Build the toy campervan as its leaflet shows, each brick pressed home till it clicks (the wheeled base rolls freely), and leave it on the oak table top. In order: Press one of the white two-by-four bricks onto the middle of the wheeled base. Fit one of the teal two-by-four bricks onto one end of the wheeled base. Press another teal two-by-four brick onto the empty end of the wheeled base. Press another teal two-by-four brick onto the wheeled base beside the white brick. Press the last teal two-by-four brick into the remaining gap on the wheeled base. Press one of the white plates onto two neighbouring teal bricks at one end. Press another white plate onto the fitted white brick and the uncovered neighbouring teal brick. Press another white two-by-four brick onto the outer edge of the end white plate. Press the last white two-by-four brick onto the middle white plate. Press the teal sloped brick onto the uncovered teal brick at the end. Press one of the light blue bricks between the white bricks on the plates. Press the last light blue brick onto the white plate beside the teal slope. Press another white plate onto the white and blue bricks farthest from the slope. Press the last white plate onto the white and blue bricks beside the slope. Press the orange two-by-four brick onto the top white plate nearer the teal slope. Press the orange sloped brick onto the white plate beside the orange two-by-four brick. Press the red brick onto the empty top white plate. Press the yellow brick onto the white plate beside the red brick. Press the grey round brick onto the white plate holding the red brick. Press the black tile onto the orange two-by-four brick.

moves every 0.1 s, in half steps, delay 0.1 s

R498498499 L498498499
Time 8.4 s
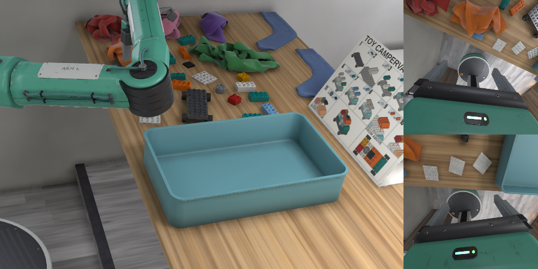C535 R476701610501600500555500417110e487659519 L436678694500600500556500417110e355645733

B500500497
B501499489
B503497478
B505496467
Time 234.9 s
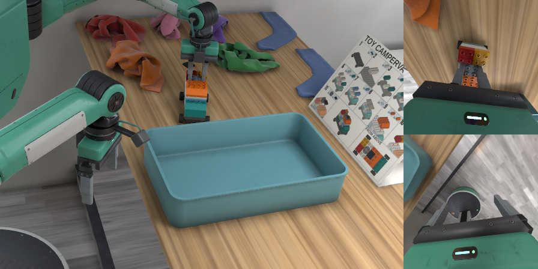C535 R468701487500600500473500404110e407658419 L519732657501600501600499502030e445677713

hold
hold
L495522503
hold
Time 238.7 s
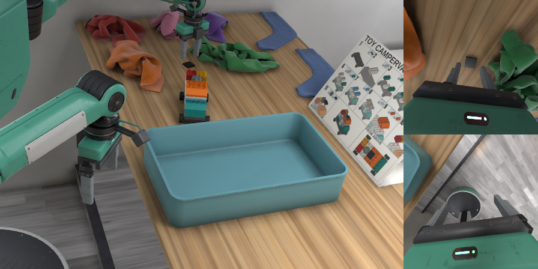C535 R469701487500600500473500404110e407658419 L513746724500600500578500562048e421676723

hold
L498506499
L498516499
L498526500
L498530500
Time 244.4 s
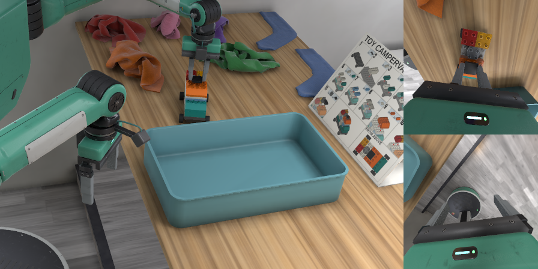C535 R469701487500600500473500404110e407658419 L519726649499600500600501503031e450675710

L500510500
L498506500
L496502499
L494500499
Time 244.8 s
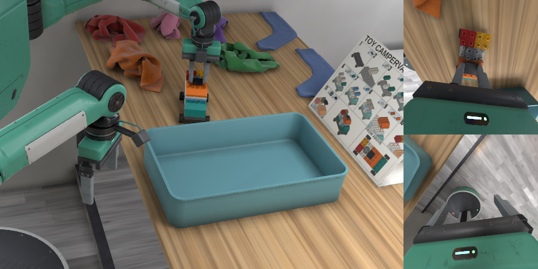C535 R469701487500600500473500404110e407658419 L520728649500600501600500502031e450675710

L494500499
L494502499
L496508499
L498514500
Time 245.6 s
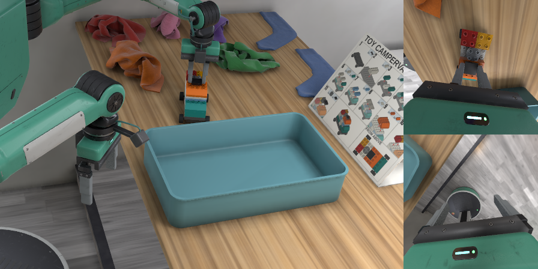C535 R468701487501600500473500404110e407658419 L519728649500600501600499502031e450675710

L499506502
L499498502
L499494502
L498490500
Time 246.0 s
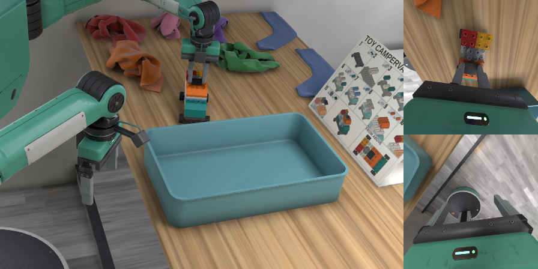C535 R469701487500600500473500404110e407659419 L519728649500600501600500502031e450675710

L498488499
L498492499
hold
hold
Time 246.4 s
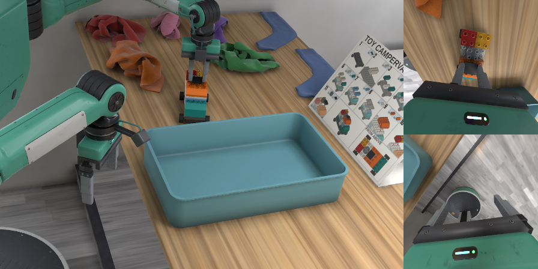C535 R469701487500600500473500404110e407658419 L519726649500600501600500502031e450675710

hold
hold
hold
L498500500
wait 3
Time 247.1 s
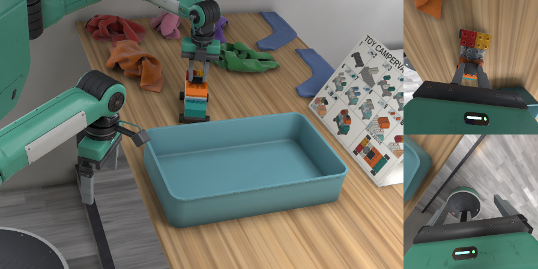C535 R469701487500600500473500404110e407658419 L519727649500600501600500502031e450675710

L498496499
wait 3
L498498499496498501500
L500500498494498499500
L500502500
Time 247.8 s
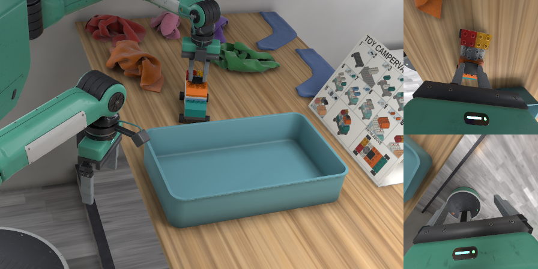C535 R469701487500600500473500404110e407658419 L519727649500600499600500503031e449675710

L498504499
L496502499
L494500499
L494498499
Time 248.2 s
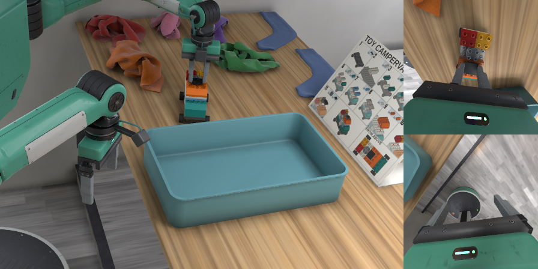C535 R469701487500600500473500404110e407658419 L519728649501600498600500503031e449675711

L493500498
L498506499
L500512500
hold
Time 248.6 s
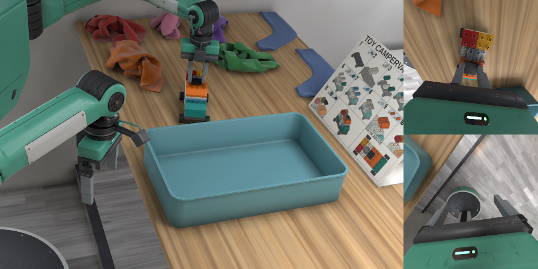C535 R468701487500600500473500404110e407658419 L519728649501600498600499503031e449675711

hold
hold
hold
hold
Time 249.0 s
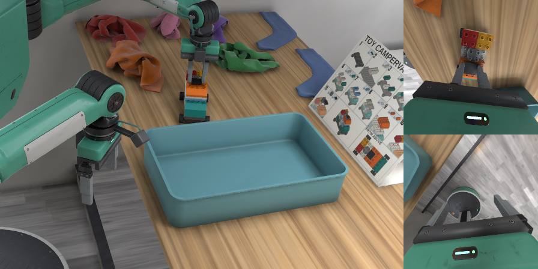C535 R468701487500600500473500404110e407658419 L519728649501600498600499503031e449675711

L500506500
L500498500
L500494500
L498490500
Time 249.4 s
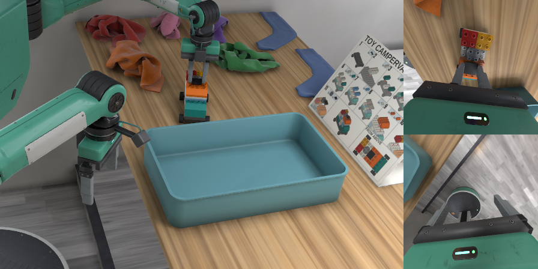C535 R469701487500600500473500404110e407659419 L519728649500600498600500503031e449676711

hold
hold
L498496499
hold
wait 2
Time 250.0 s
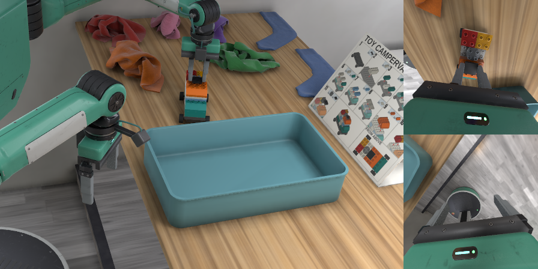C535 R469701487500600500473500404110e407658419 L519726649501600498600500503031e449675711

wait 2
L500500498
hold
L500502498
L500504500
L498504499
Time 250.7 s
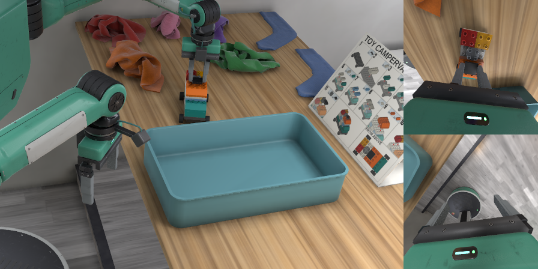C535 R469701487500600500473500404110e407658419 L520727649500600498600500503031e449675710

L494500499
L492498500
L494500499
L498506499
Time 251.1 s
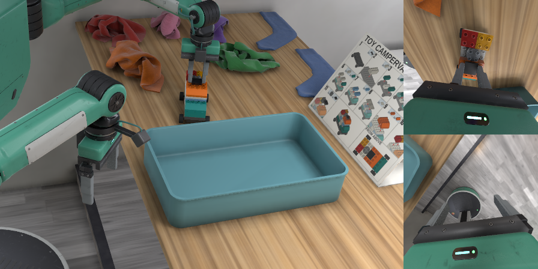C535 R469701487500600500473500404110e407658419 L519728649501600498600500503031e449676711

L500512500
L500514502
hold
hold
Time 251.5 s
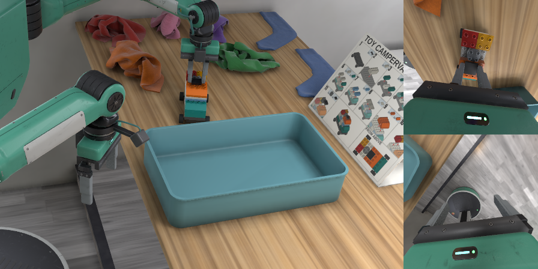C535 R468701487501600500473500404110e407658419 L519728649501600498600499503031e449676711

hold
L500506500
L500498500
L500494500
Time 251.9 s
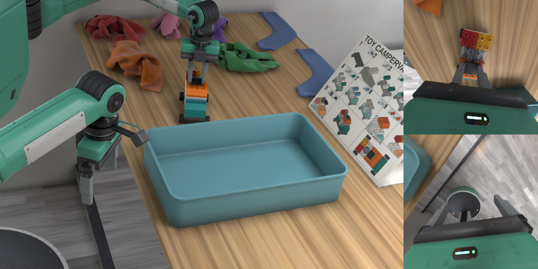C535 R468701487500600500473500404110e407659419 L519728649501600498600499503031e449676711

L498490500
hold
L496492499
hold
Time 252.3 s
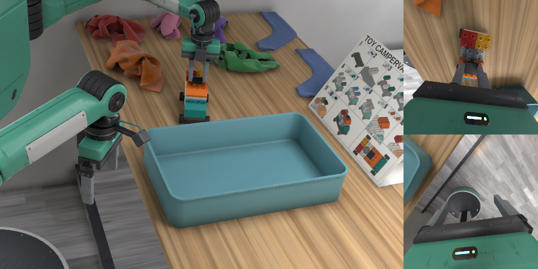C535 R468701487500600500473500404110e407658419 L519727649501600498600499503031e449675711

hold
hold
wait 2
L500500498
L503502495
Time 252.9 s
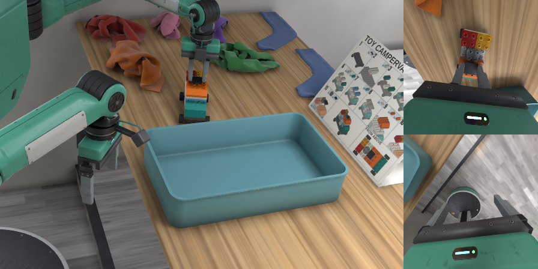C535 R469701487500600500473500404110e407658419 L519726649501600498600500503031e449675711

L501504496
L500504498
L496502501
L494500501
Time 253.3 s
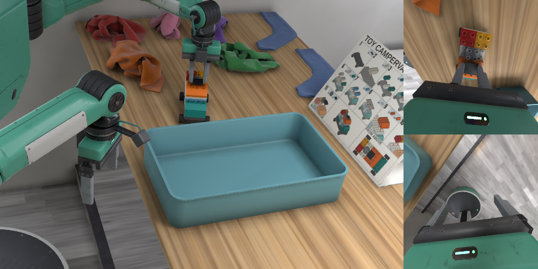C535 R469701487500600500473500404110e407658419 L520728649500600498600500503031e450676710

L492500500
hold
L496508501
L500514502
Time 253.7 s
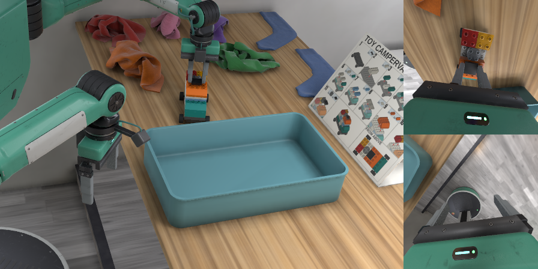C535 R468701487500600500473500404110e407658419 L519728649501600498600499503031e449676711

hold
hold
L500514502
L500514502498500500500
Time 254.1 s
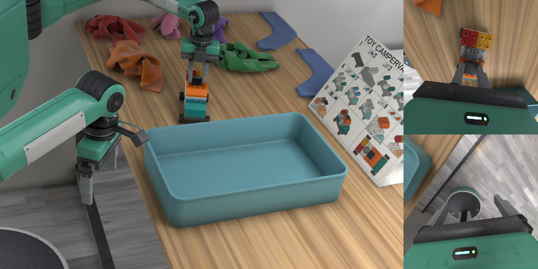C535 R468701487500600500473500404110e407658419 L519728649500600498600500503031e449676710

hold
hold
L500506502
L500498502
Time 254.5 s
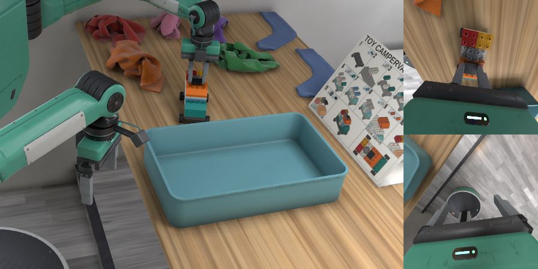C535 R468701487500600500473500404110e407659419 L519728649500600498600500503031e449676710

L500494500
L498490500
L496488499
hold
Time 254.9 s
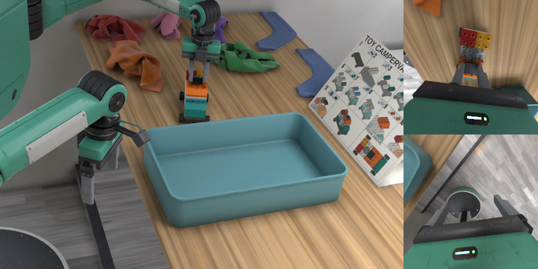C535 R469701487500600500473500404110e407658419 L519727649500600498600500503031e449676711

hold
hold
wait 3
L500500500
L502502500498500500500
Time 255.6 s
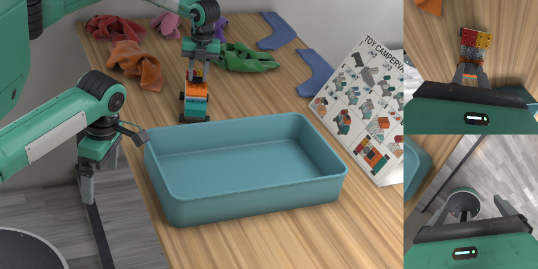C535 R469701487500600500473500404110e407658419 L519726649500600498600500503031e449676711

L500504500
L498504500
L496502499
L494500499
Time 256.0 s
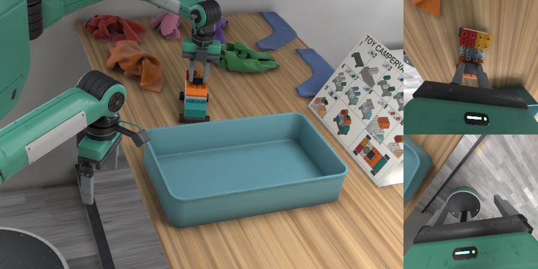C535 R469701487500600500473500404110e407658419 L520728649500600497600500503031e449676711

L494500499
L494500499
L496506499e502496501
L500512498e504498499
